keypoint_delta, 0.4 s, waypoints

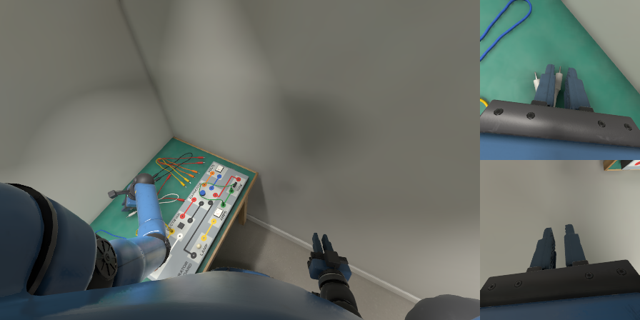R 253 645 144, 14 49 86, -99 0 16, 18. L -532 861 338, -64 75 -17, -26 0 97, 19. Base. Camera 900, 0 82 57, 100 0 0

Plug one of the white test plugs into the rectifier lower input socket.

R500500500 L522490506507505502507505502 B500500500
